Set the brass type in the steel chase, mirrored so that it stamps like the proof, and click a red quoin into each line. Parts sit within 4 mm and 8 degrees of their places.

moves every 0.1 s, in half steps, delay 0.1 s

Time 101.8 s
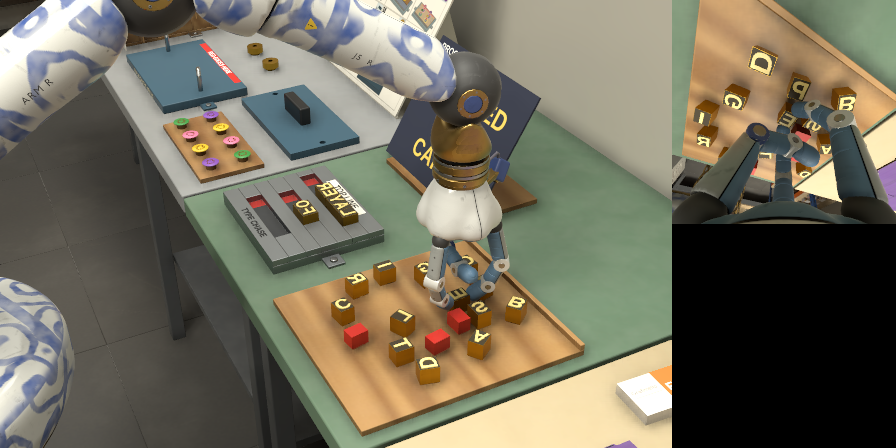C533 R527665466500600500542500409029t500528603i517509646m482509647e455567453

hold
hold
R500484500
R500468500e493484488
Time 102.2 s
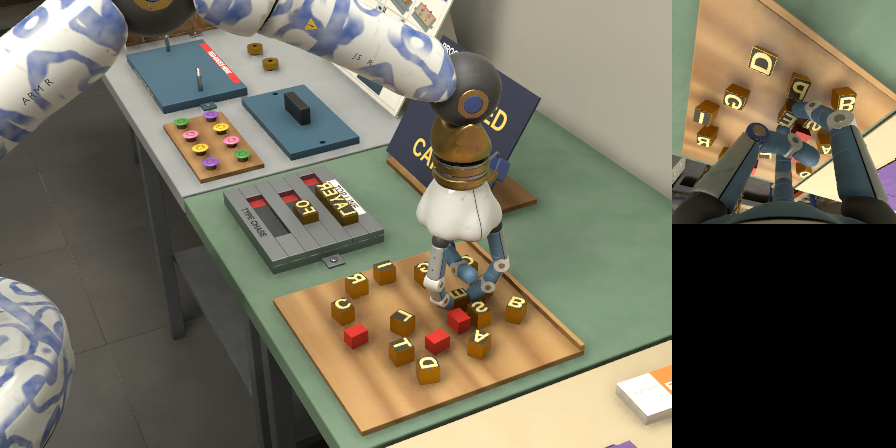C533 R527665466500600500542500409029t500528603i517509646m483509647e455567453

R498460501e489480489
R495460504
R484470524
R471480544500500500500
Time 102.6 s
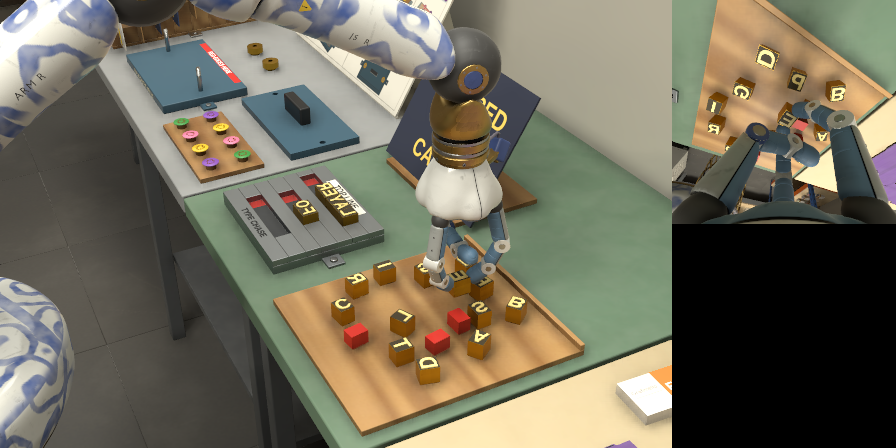C533 R527658466500600500542500409029t500529603i517510647m483509646e453563452

R454488573
R438492597
R432496608
R432498608
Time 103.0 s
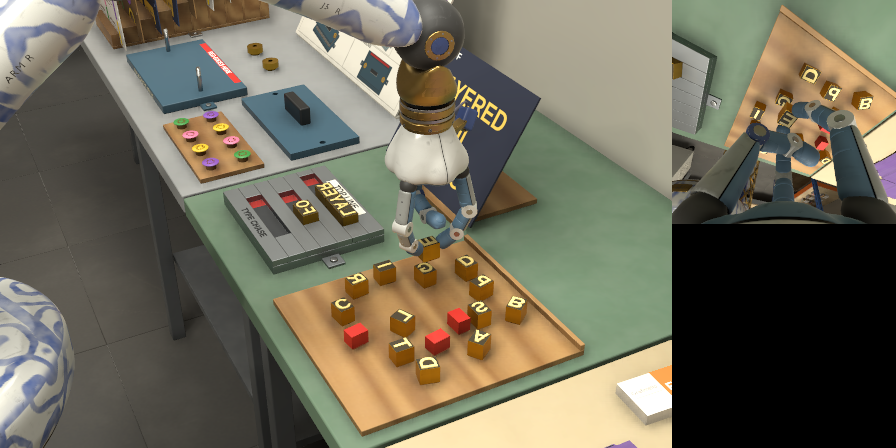C533 R517655481500600500542500409029t500528603i517510647m483509646e446559458

R431500606
R432500608
R432500608501498502500
R431502606
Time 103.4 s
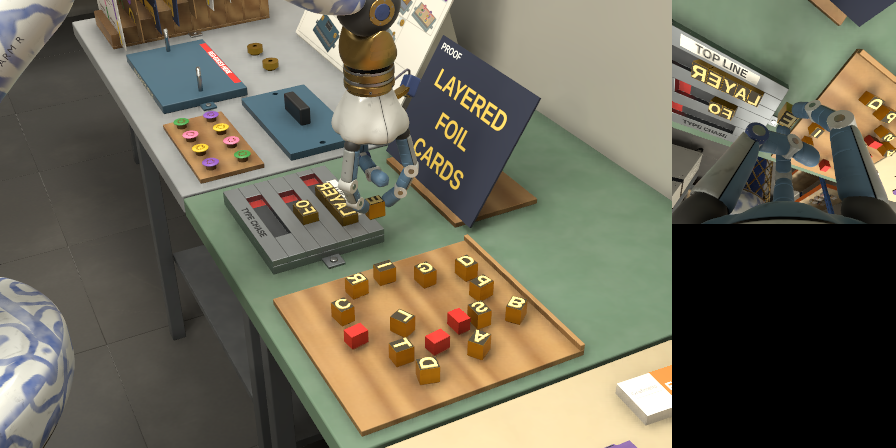C533 R503655505500600500542500409029t500529603i517510647m483509646e438558469

R437506599
R444510590
R459510564
R475510538
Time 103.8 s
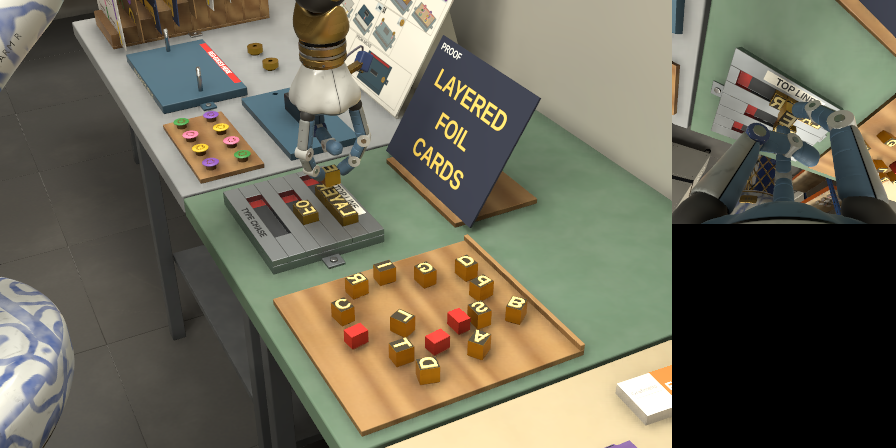C533 R489656526500600500543500410029t500528603i517510647m483509646e431561478

R488504518
hold
hold
hold
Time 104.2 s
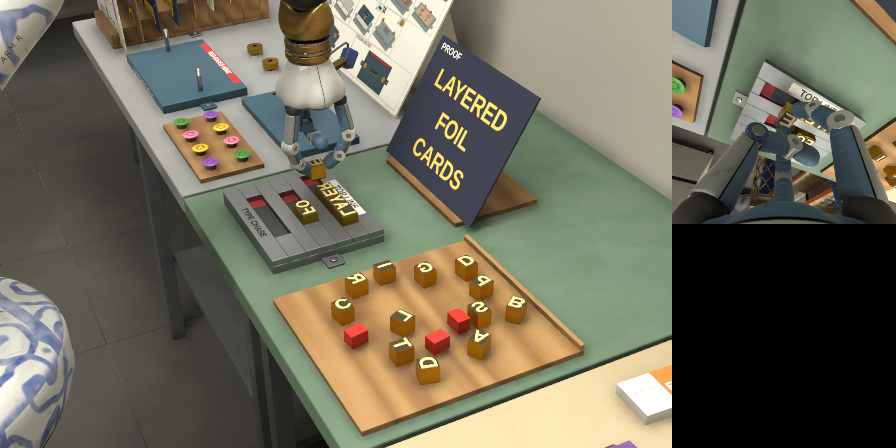C533 R485658532500600500543500410029t500528603i517510647m483509646e430563481

hold
hold
R503506497503498501500
R505512496504496505500
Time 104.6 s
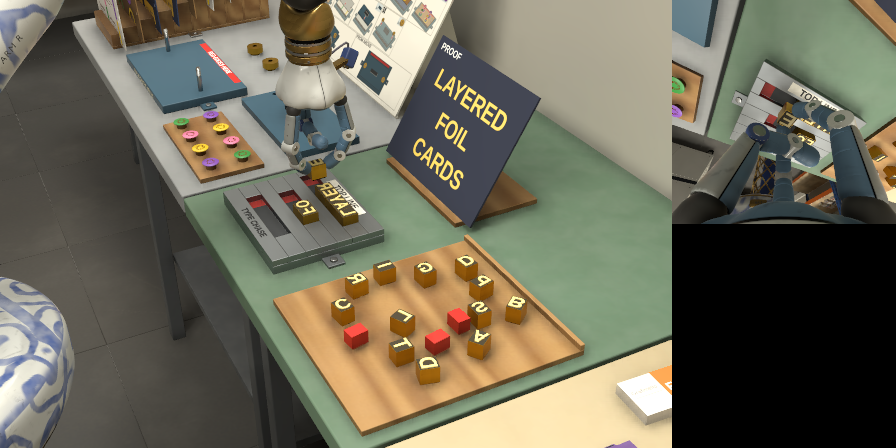C533 R486658532499600500543501410029t500528603i517510647m483509646e430563481

R505518496
R501522497
R499520498
R500516500
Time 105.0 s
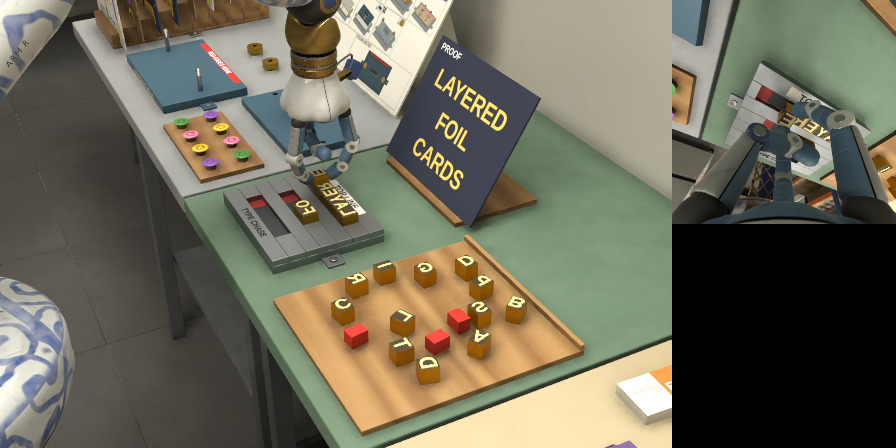C533 R486662531497600502545503411029t500528603i517510647m483509646e432565480

R502512499
R500508500
R500504500
hold
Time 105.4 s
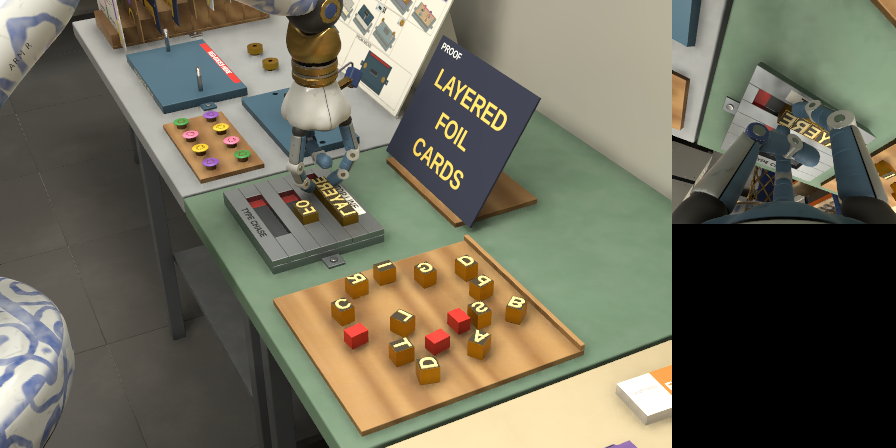C533 R486664531497600502545503411029t500529603i517510647m483509646e433566481

hold
Ri504502500m494503500
Ri507504500m494503499
Rm494503499
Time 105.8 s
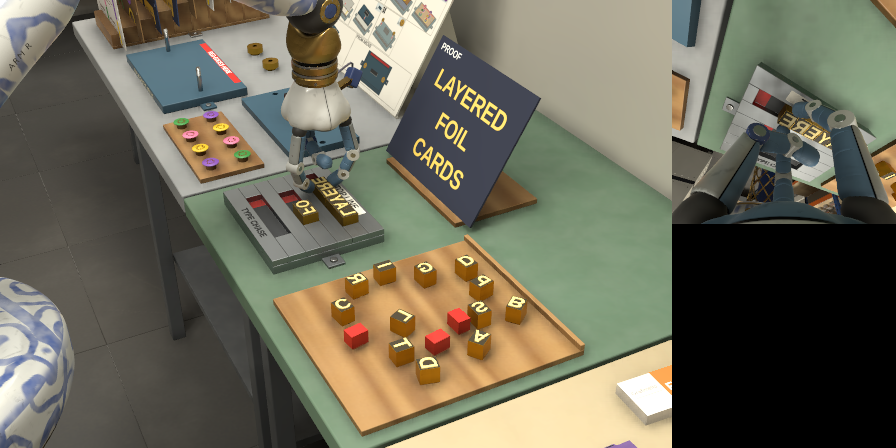C533 R486664531497600502545503411033t500528603i519511646m480510646e433566481

Rm496503500
Ri501500500m500501501
Ri498499500
Ri498499500
Rm502500500
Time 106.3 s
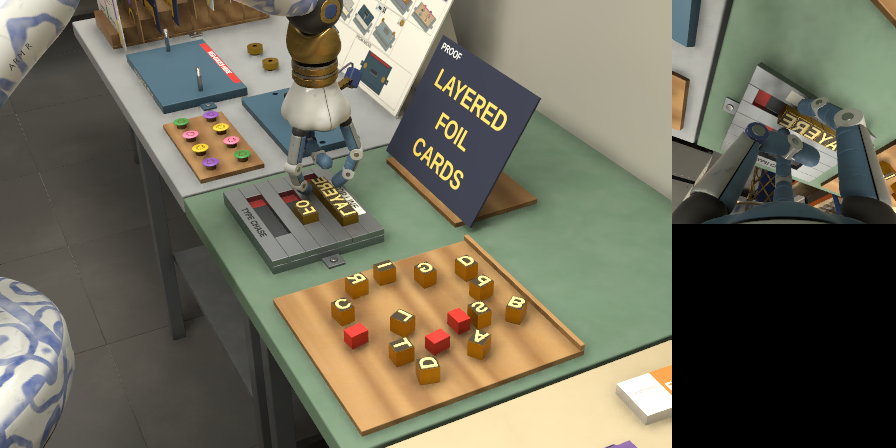C533 R486665531497600502545503411038t500528603i523513646m477513646e433566481

Rm501500500
hold
hold
R500488500
R499476498
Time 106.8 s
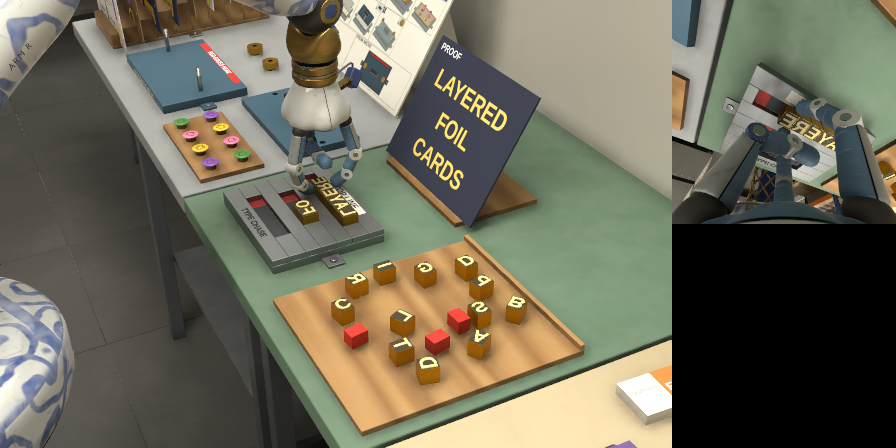C533 R486664531497600502545503411036t500529603i521512646m478512646e433566481

R501470491
R504472483500502500500
R511476469
R517484452500504500500
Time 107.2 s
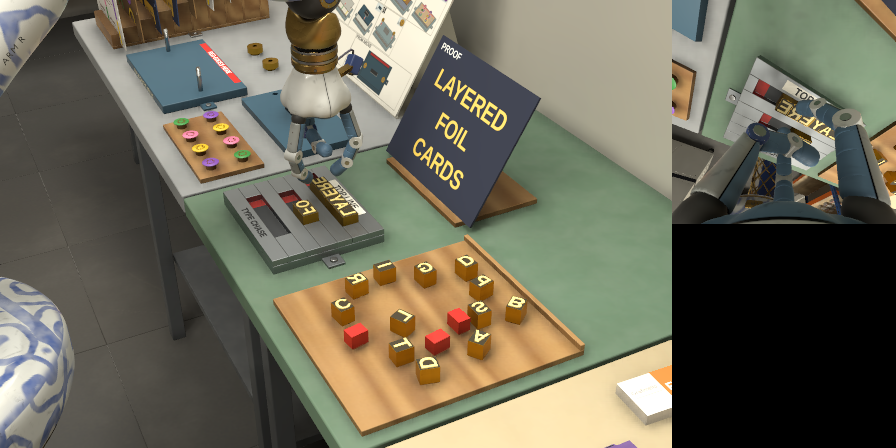C533 R487658529498600502544503410036t500528603i521512646m478512646e432563479

R526492425500508500500
R534496402498510501500
R537496390497510499500
R537498390497508499500
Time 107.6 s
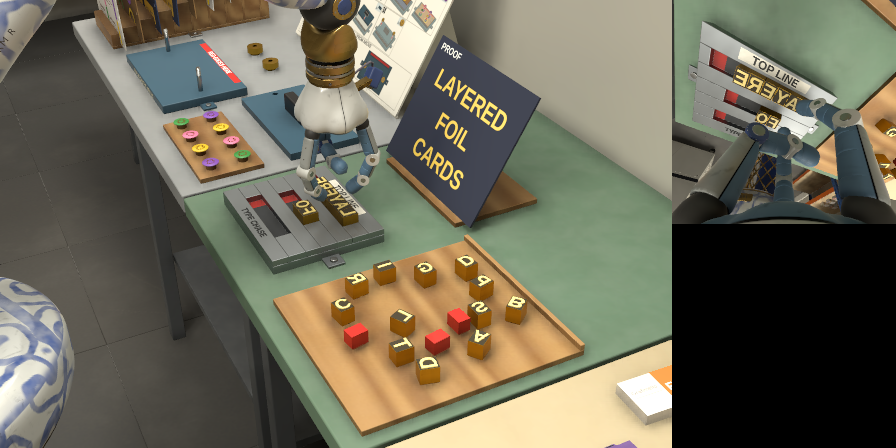C533 R493657511498600502539503408036t500529603i521512646m478512646e433557472

R535500391497508499500
R535500391498510501500
R535500391500510500500
R537500390499510498500
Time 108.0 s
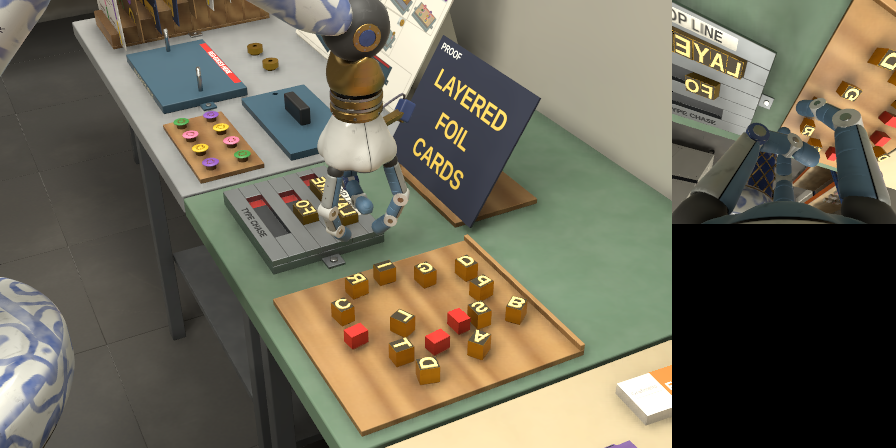C533 R501657487498600501532502405036t500528603i521512646m478512646e436552462

R537500390497510499500e522492452
R538500392497510499500
R537502390497510499500
R536502392497508499500
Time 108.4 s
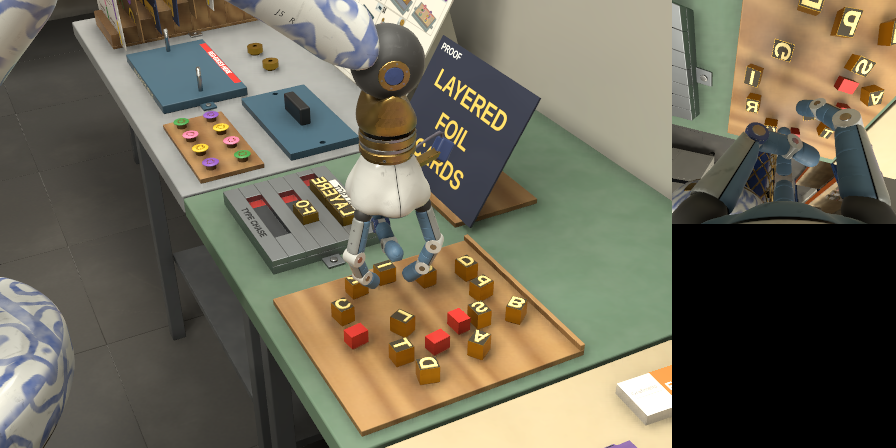C533 R509657463499600501525501403036t500528603i521512646m478512646e440550452

R534506398499508498500
R530512410500508500500
R521512435500506500500
R514510460499504498500
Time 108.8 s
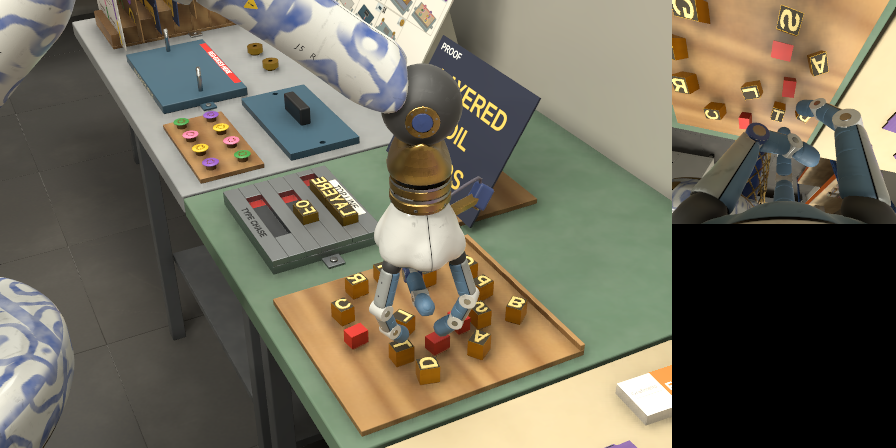C533 R515659442499600501519501402036t500529603i521512646m478512646e446552444

R505506481
hold
hold
hold
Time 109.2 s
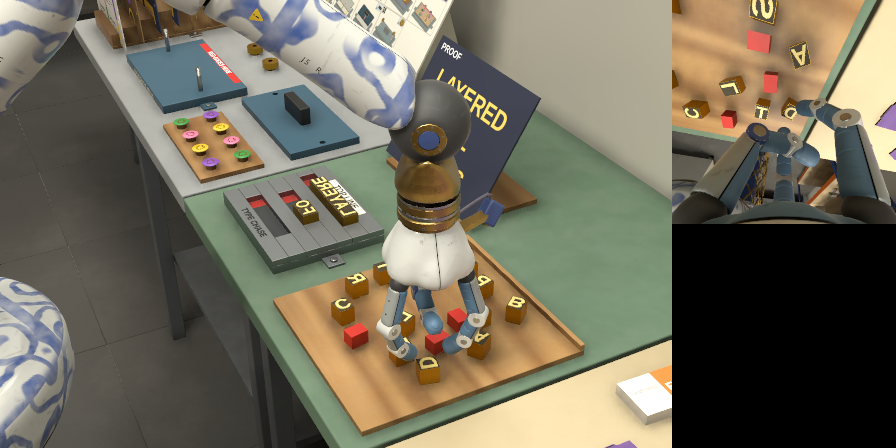C533 R517660438500600500518500402036t500528603i521512646m478512646e448553441

R499508498
R498518496500498500500
R499522498
R498520501
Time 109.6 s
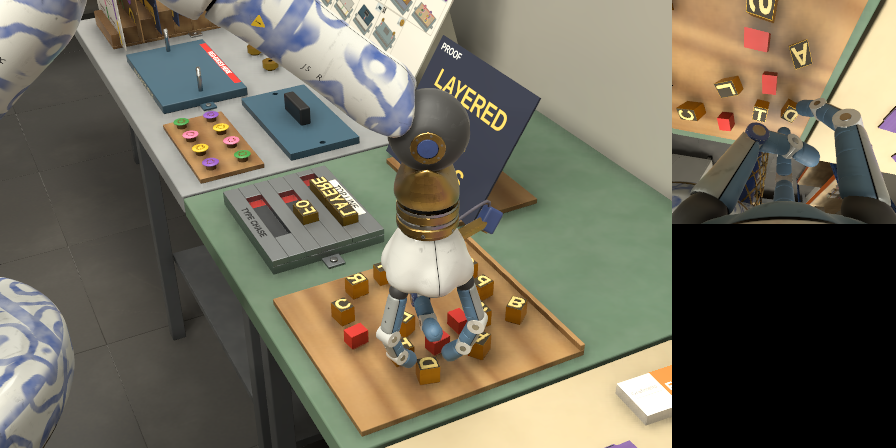C533 R516662438500600500519500402036t500529603i521512646m478512646e448553441

R498514501
R500510500
hold
hold
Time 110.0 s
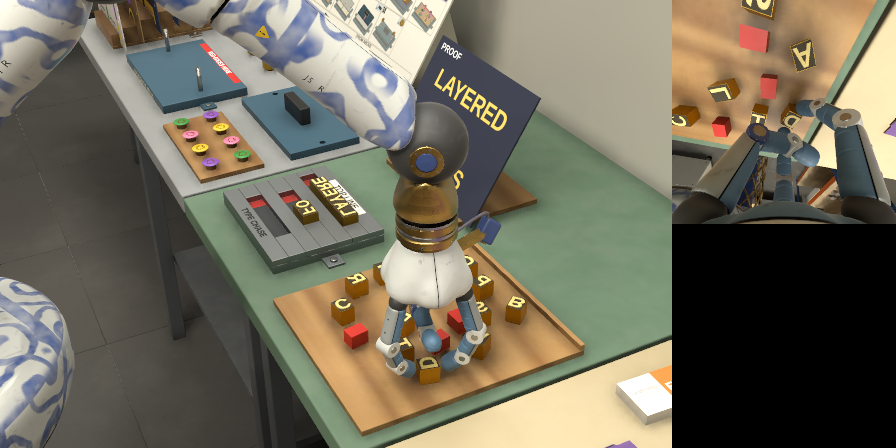C533 R516665438500600500519500402036t500528603i521512646m478512646e450555442

hold
Ri495497500m505497500
hold
hold
hold
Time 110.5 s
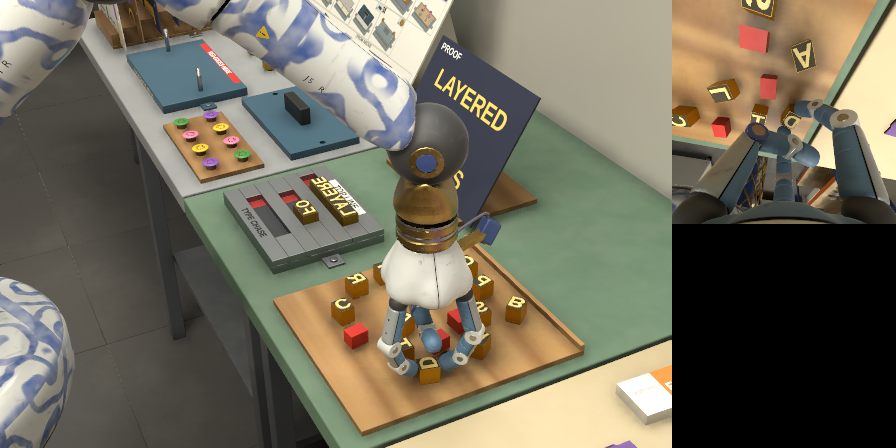C533 R516665438500600500519500402031t500528603i518511647m481511647e450555442

Ri497499500m503499500
Ri496499500m505498500
Ri495499499m506498499
Ri494499498m506498498
Ri493499497m507499497
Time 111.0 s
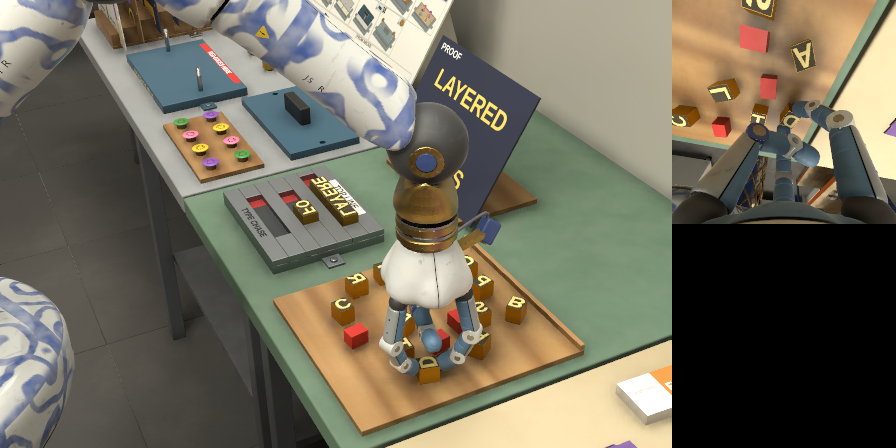C533 R516665438500600500519500402029t500529603i518510648m483509648e450555442

Ri493499496m506500497
hold
hold
R500484500
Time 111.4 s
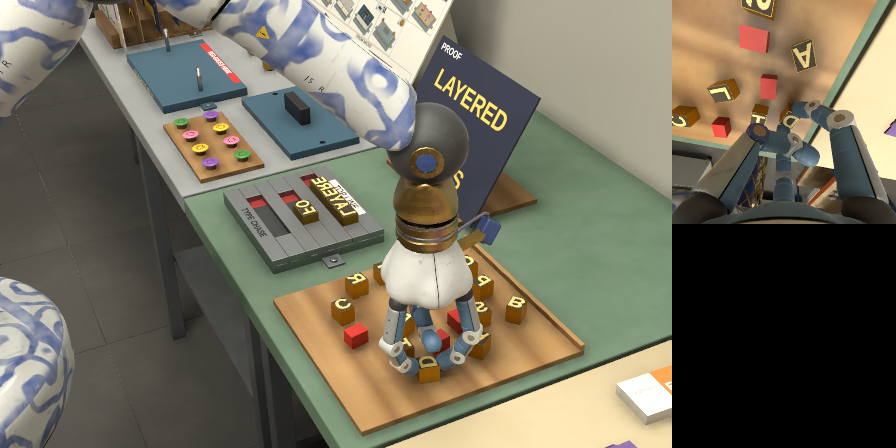C533 R516665438500600500519500402029t500528603i517509646m483509647e450555442

R500468500
R499460503
R497460508
R491470525498498501500
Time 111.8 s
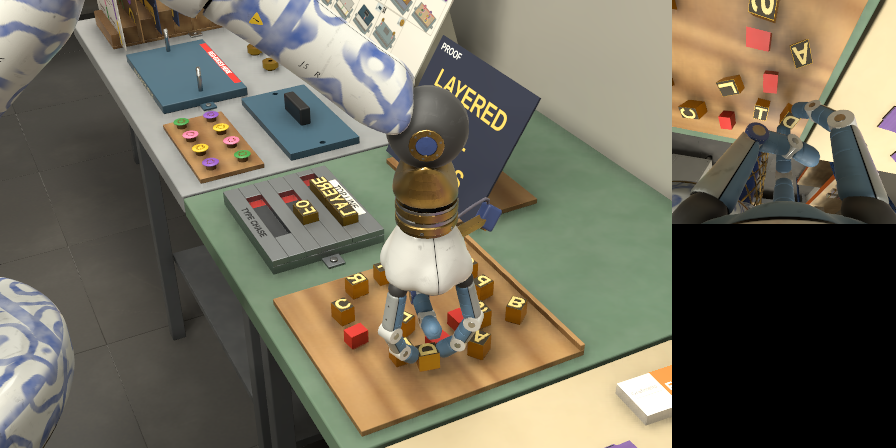C533 R516660438500600500519500402029t500529603i517509646m483509647e447552441

R485480547498496501500
R474488580500494500500
R463494606500492500500
R459496618501492502500
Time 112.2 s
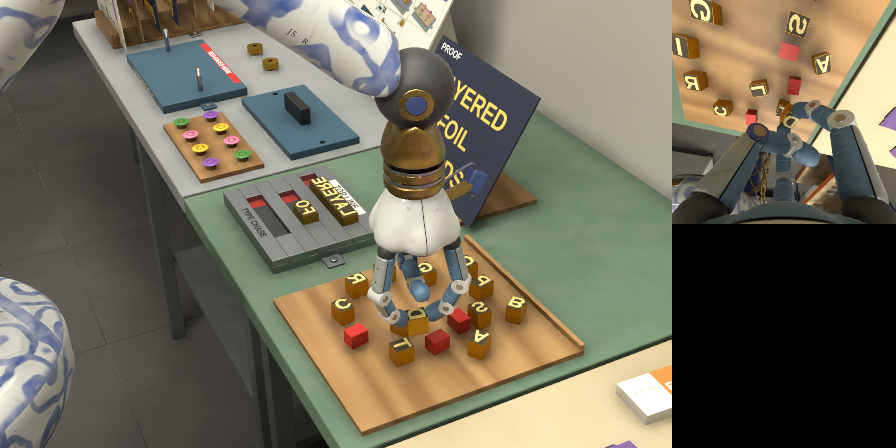C533 R513655449500600500522500402029t500528603i517509646m483509647e443549446

R458498621501492502500
R459500618500490500500
R459500618500490500500
R459500618500492500500
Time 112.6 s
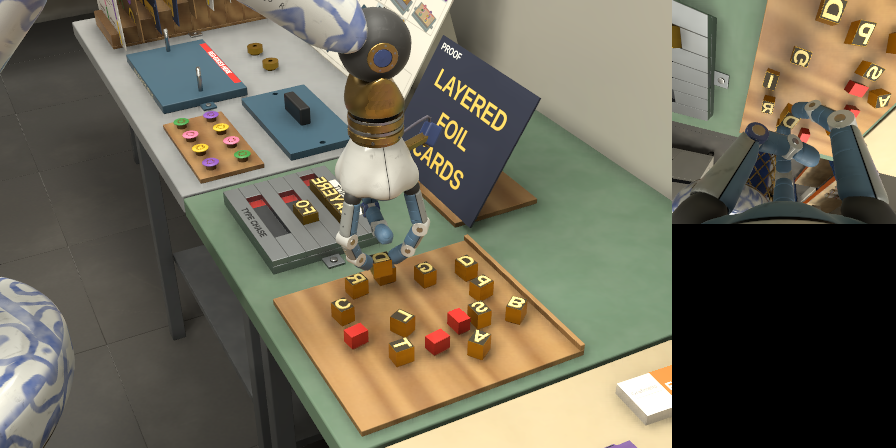C533 R504655474500600500528500404029t500528603i517509646m483509647e437549456

R461500617500492500500
R459498618503490501500
R459500618503490501500
R459500618500492500500
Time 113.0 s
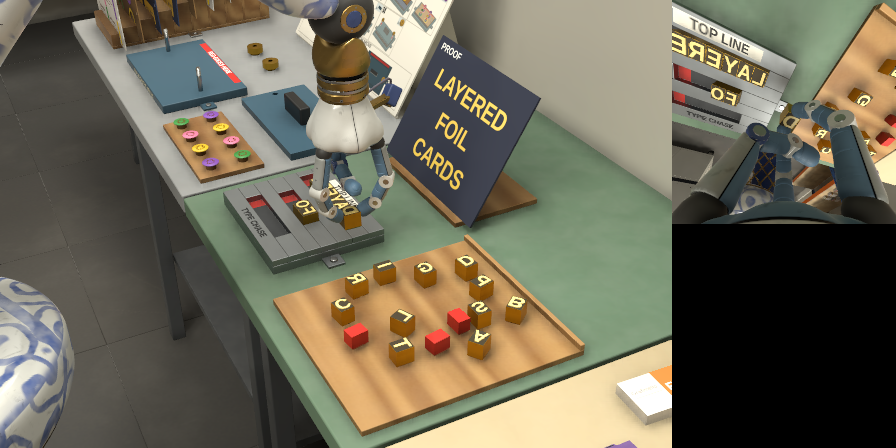C533 R496655500500600500535500406029t500528603i517509646m483509647e433552467

R461502617500492500500
R463506610502492499500
R468510597502492499500
R477512570
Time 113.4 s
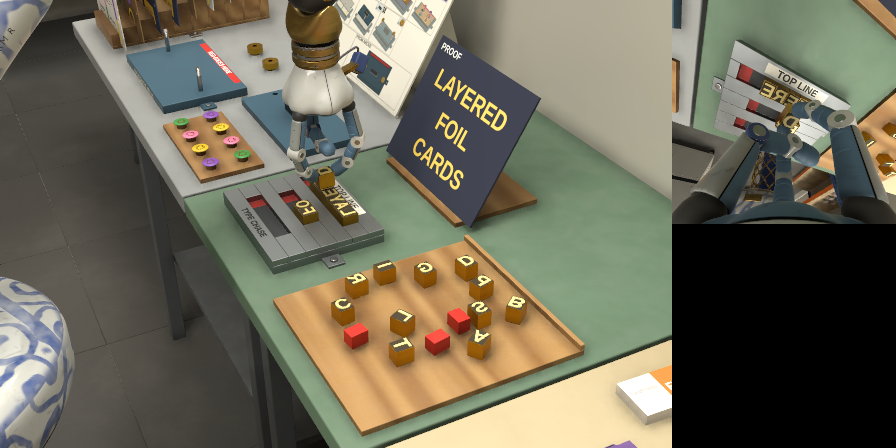C533 R487656528500600499541499409029t500528603i517509646m483509647e429562480

R485510543502496499500
R493506520
hold
hold
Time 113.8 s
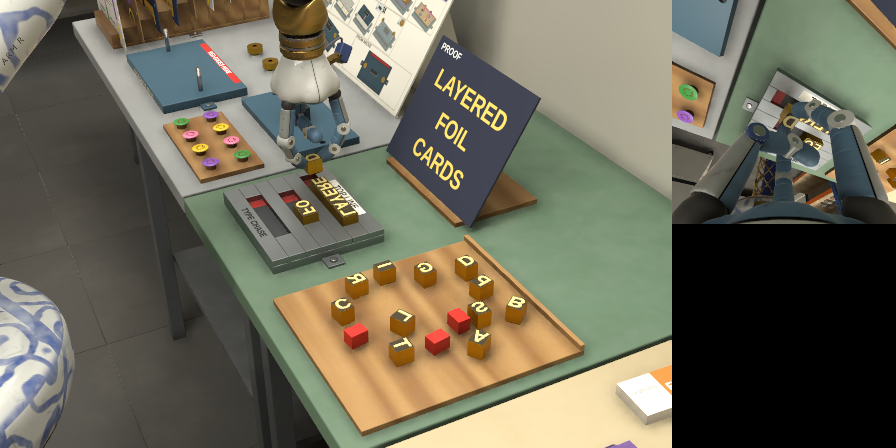C533 R484658536500600500544500410029t500528603i517509646m483509647e429565483

hold
hold
hold
R500502500498502505500
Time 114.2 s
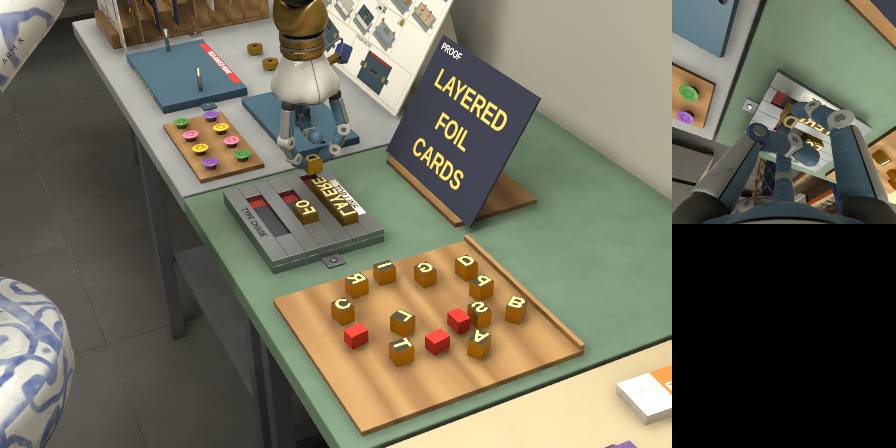C533 R484658536500600500544500410029t500528603i517509646m483509647e429565483

R500506500495502509500
R503514501496502506500
R502520499
R501520497
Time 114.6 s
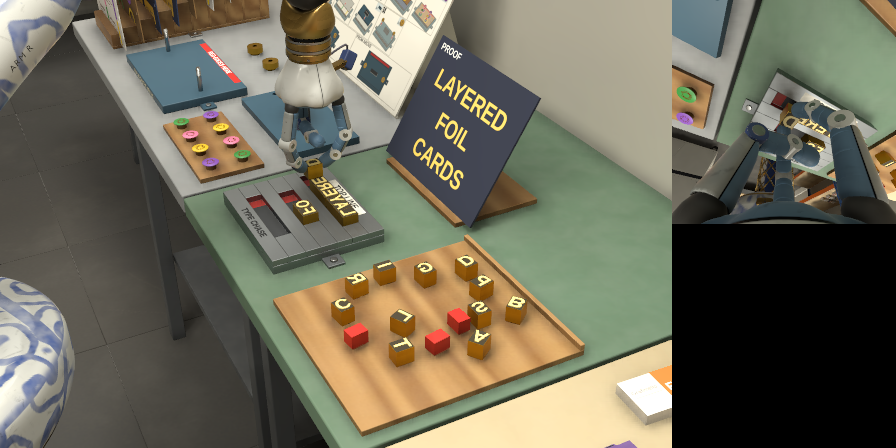C533 R484660536496600498542499409029t500529603i517509646m483509647e431569484

R499516498
R500512500
R500508500
R500504500
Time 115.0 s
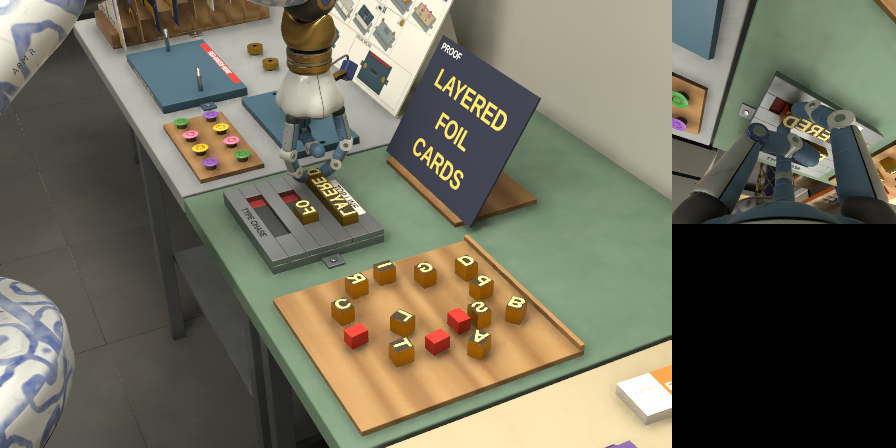C533 R484664536496600498542499409029t500528603i517509646m483509647e432570485

hold
hold
hold
Ri506503500m496502500
Ri506503499m493504500
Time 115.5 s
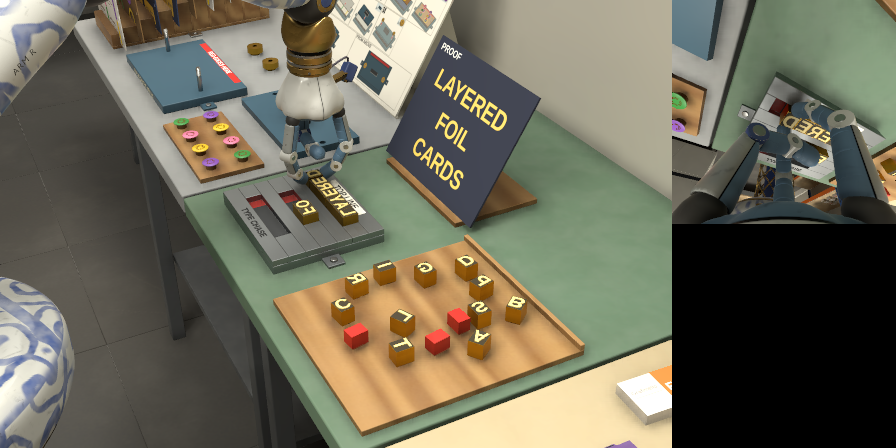C533 R484664536496600498542499409029t500528603i517509646m483509647e432571485

Ri506503499
R500500500i504502500
Ri501501501m500501500
Ri499500501m502499500
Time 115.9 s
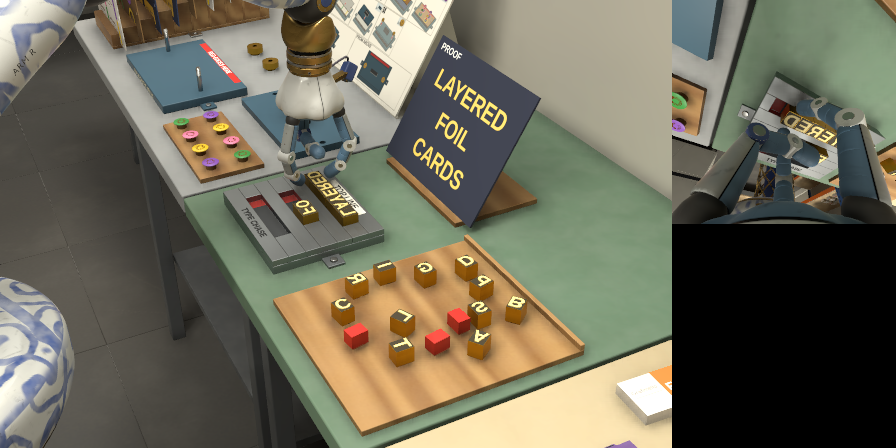C533 R484664536496600498542499409039t500529603i523513645m476513647e432571485

hold
hold
hold
hold
R500488500
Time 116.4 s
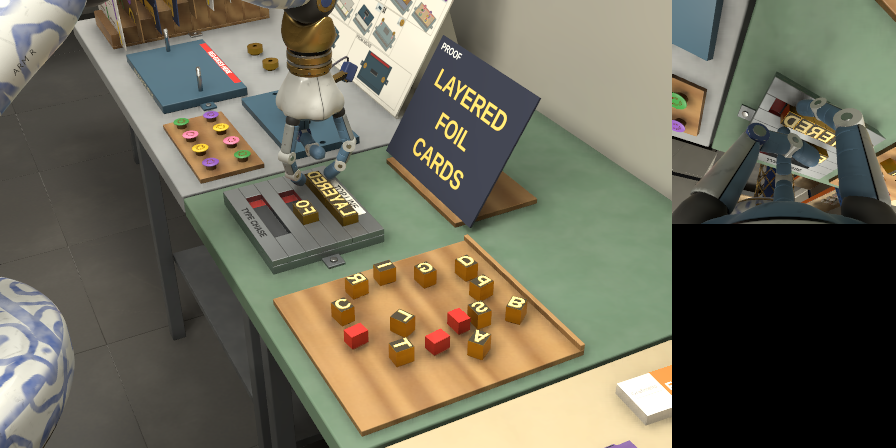C533 R484664536496600498542499409036t500528603i522512646m478512647e432571485

R502476499
R502470495500494500500
R503470492500488500500
R505476485500476500500
